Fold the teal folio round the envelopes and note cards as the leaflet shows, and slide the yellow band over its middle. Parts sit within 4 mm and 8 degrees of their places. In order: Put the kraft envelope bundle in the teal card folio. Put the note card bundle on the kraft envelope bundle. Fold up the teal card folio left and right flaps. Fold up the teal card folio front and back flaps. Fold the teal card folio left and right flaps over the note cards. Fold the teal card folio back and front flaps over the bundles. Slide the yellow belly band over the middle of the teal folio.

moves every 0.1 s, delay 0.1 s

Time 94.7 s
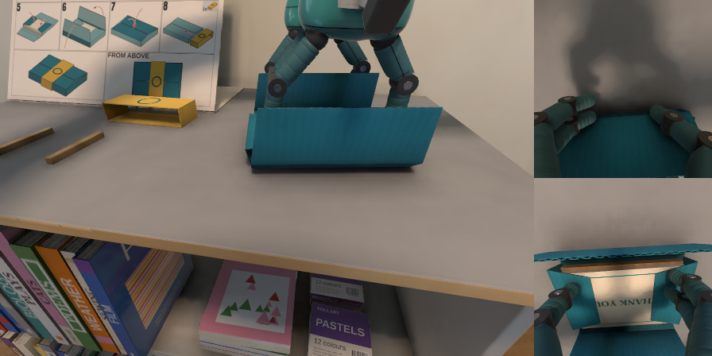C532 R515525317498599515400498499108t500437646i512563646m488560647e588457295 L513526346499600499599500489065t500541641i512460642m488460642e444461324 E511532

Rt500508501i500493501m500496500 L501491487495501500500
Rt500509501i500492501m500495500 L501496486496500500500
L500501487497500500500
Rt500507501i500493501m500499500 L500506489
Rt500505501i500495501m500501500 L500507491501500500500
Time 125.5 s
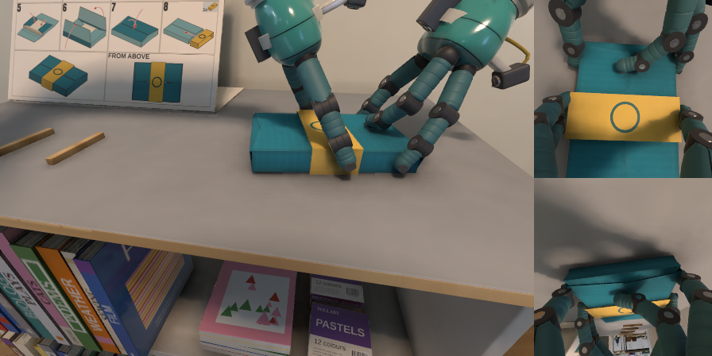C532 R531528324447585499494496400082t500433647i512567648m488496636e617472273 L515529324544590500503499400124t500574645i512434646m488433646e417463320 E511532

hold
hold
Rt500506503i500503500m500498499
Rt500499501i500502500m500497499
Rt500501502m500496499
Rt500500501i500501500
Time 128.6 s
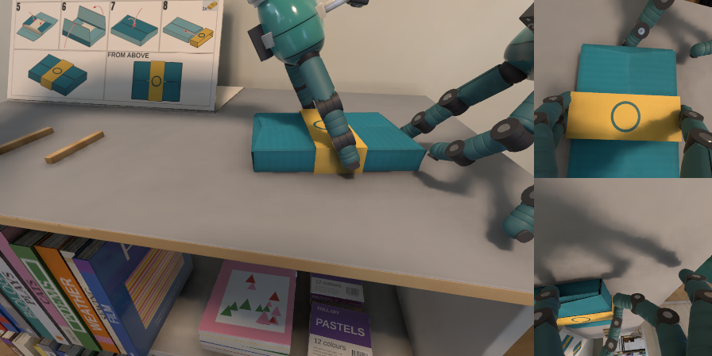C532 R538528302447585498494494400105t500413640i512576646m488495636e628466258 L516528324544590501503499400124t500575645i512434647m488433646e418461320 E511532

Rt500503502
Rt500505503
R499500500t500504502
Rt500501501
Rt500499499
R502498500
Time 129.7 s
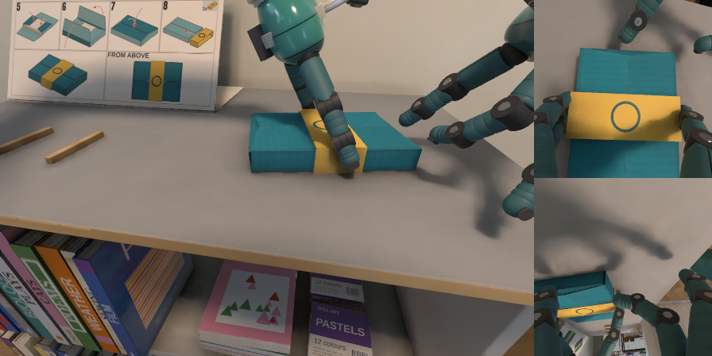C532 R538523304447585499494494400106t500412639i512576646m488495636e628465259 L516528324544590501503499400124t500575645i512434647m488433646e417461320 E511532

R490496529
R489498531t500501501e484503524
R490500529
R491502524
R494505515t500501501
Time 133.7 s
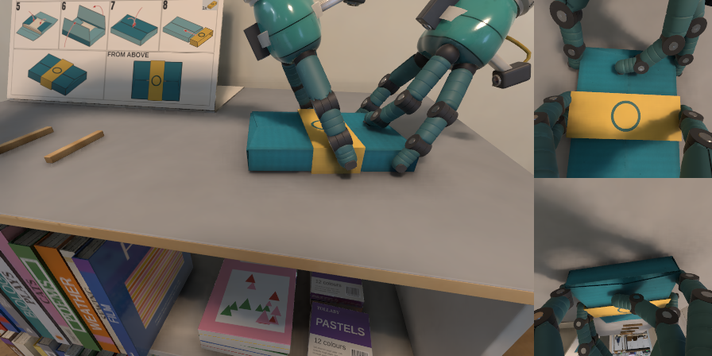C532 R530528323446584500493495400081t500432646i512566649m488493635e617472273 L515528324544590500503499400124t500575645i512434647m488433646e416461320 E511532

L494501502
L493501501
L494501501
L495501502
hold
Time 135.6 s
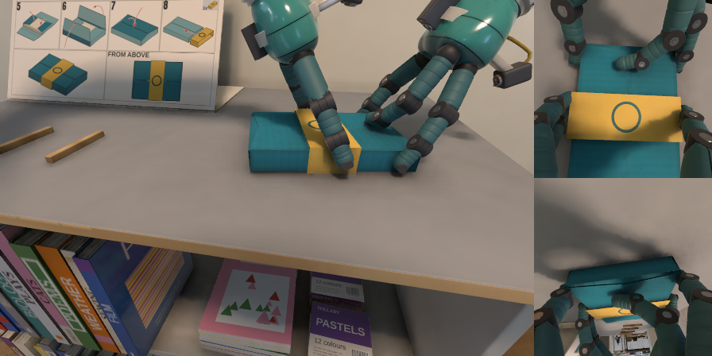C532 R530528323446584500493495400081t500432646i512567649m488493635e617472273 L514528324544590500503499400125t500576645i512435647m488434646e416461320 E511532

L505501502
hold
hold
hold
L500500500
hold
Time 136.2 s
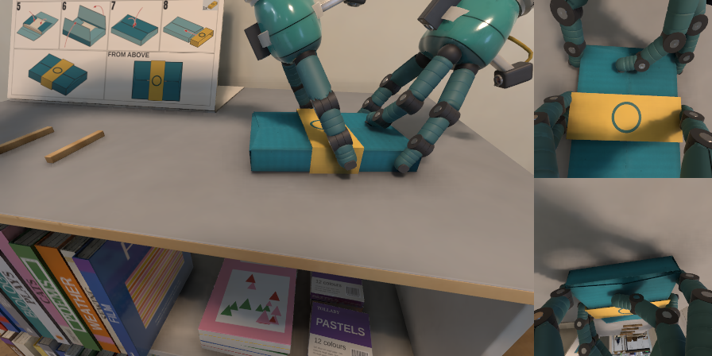C532 R531528323447585500493495400081t500432646i512567649m488493635e617472273 L515528324544590500503499400125t500576645i512435647m488434646e417461320 E511532

hold
hold
L500500500
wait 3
Lt500491503i500510502m500503501
Lt500498501i500503501m500501500
Lt500501500i500499500m500499500
Lt500502499i500498500m500498500
Lt500503498i500497500m500496500
Lt500503498i500495500m500495500
Lt500509494i500488497m500488497
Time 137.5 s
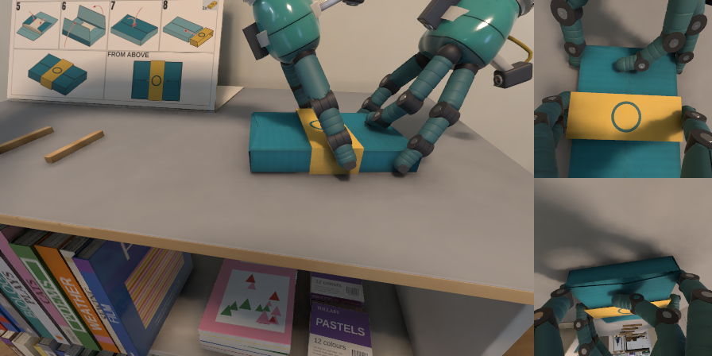C532 R530528323446584499494495400081t500432646i512567649m488494635e617472273 L515528324544590500503499400126t500579644i512432647m488431646e416461320 E511532

Ri500480504 Lt500505497i500490497
Lt500501500m500494498
Lt500496502
Lt500496502
hold
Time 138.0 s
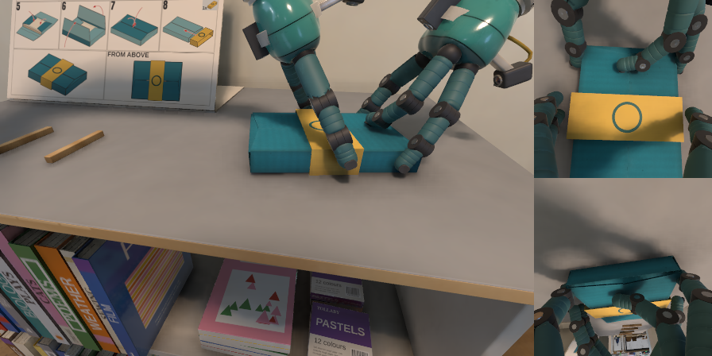C532 R530528323446584499494495400081t500432646i512567649m488494636e617472273 L515528324544590500503499400126t500584640i512421644m488420643e416461320 E511532

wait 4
Rt500503502i500503500m500499500
Rt500500501i500502500
Rt500504503i500501501
Ri500501500
Rt500507504i500502500
Rt500505503i500505499
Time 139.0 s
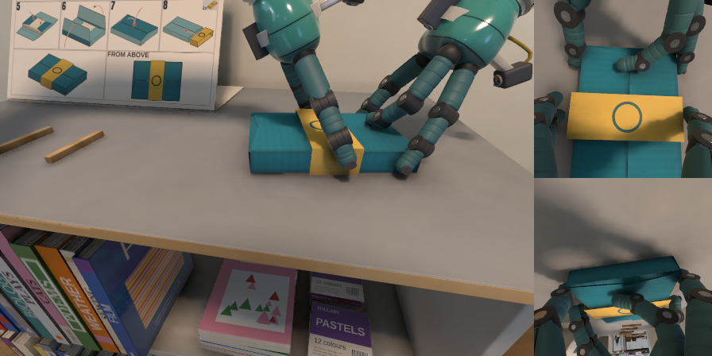C532 R530528323446584499494495400085t500430647i512571648m488494635e617472273 L515528324544590500503499400126t500581642i512420644m488420643e416461320 E511532

Rt500501501i500506498m500501500
hold
hold
R501500498 L501497501
R501494498 L502493502
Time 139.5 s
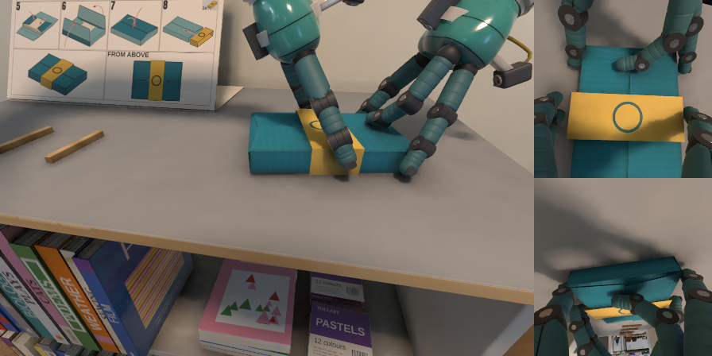C532 R530528323447585499494495400089t500429648i512577647m488493634e617472273 L515528324544590500503499400126t500581642i512420644m488420643e416461320 E511532

R502486499t500486494i500497501 L501487501
R504479500t500481490 L499482500
R508475500t500483491i500498500 L497478500
R507483500t500492495i500500499 L498485500
Rt500499499 L499495500
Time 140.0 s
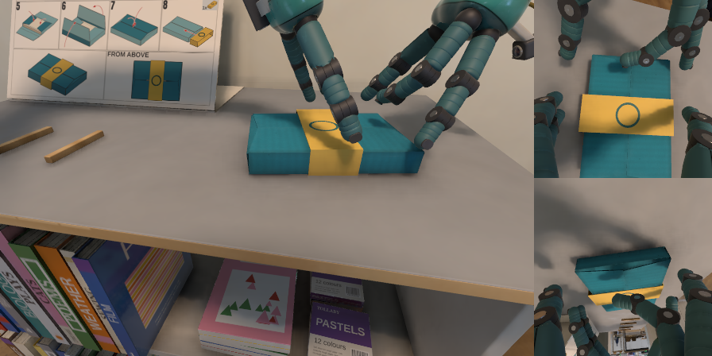C532 R533520322447585498494494400103t500414640i512574647m488494635e618468272 L515520324544590500503499400126t500581642i512420644m488420643e416458319 E511532

Rt500501501i500502499
R500500500
R500499500t500501501 L499496500
R500498501 L499491500
R503492501 L498482501
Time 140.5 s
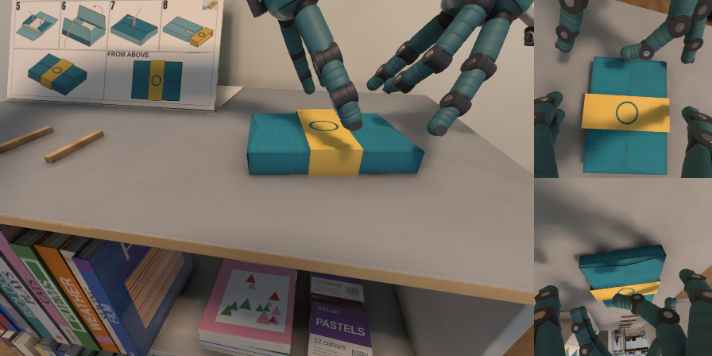C532 R533518322447585498494494400105t500413640i512576646m488494635e619467272 L514518324544590500503499400126t500581642i512420644m488420643e415457319 E511532

R509485501 L497473501
R516478501 L496467501
R521474501 L496466500
R523472501 L497472500
R522473501 L497480500
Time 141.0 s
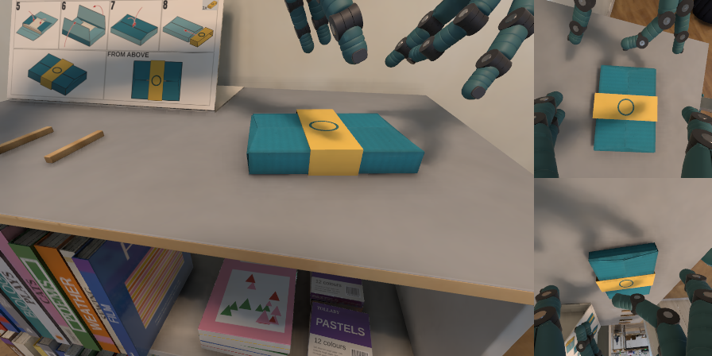C532 R539509323447585498494494400105t500413640i512576646m488494635e621463269 L512504324544590500503499400126t500581642i512420644m488420643e413450318 E511532

R517479501 L498489500
R512485501
R507492500e501494498
Re500495499 Le499497499
R500500500
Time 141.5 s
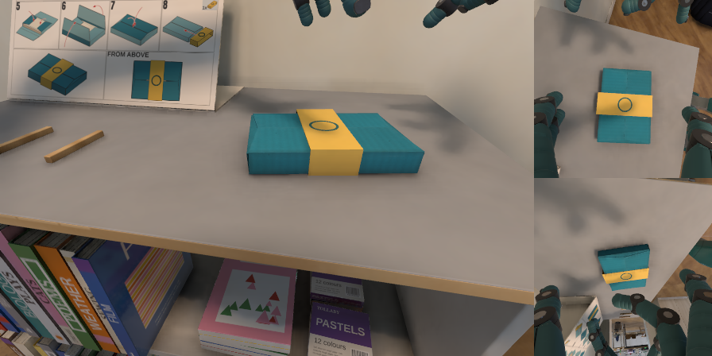C532 R548499323447585498494494400105t500413640i512576646m488494635e624459265 L512498324544590500503499400126t500581642i512420644m488420643e412448317 E511532

hold
hold
hold
hold
hold
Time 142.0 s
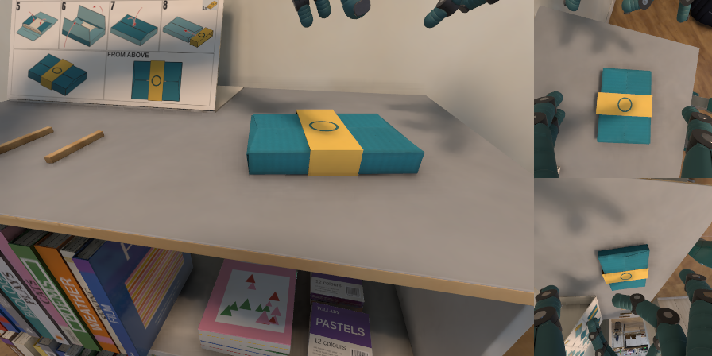C532 R548499323447584498494494400105t500413640i512576646m488494635e624458265 L512498324544590500503499400126t500581642i512420644m488420643e412447317 E511532

hold
hold
hold
hold
hold
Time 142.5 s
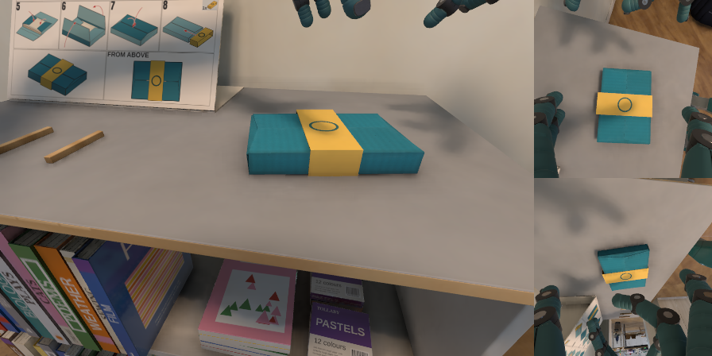C532 R548499323447585498494494400105t500413640i512576646m488494635e624458265 L512498324544590500503499400126t500581642i512420644m488420643e412447317 E511532

done
